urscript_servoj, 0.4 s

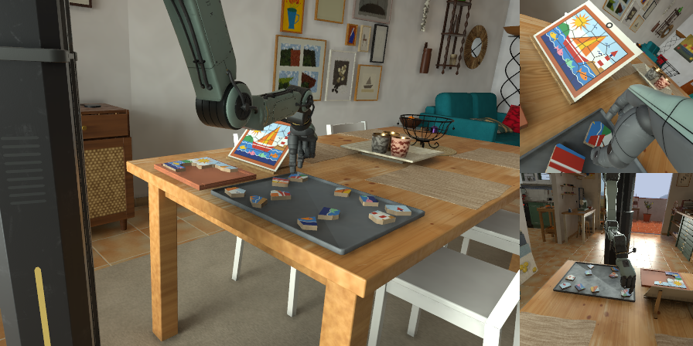R joints -36 19 76 8 -60 -12, 554 406 53, -1 0 -100, 69 72 -1, 40, tips 20 15 148, 20 97 150, 8 52 89, -13 49 80. Torso joints 698. Base. Camera -23 -691 371, 36 89 -27, 93 -36 5
servoj([-0.6302, 0.3396, 1.3276, 0.1351, -1.0459, -0.2052])
rq_move(167)
set_thumb([0.020, 0.015, 0.148])
set_index([0.020, 0.097, 0.150])
set_middle([0.008, 0.052, 0.089])
set_ring([-0.013, 0.049, 0.080])
set_torso([0.698])
set_base([0.000, 0.000, 0.0000])

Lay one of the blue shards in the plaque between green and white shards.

servoj([-0.6211, 0.3573, 1.2925, 0.1433, -1.0247, -0.2331])
rq_move(166)
set_thumb([0.020, 0.016, 0.148])
set_base([0.000, 0.000, -0.0001])
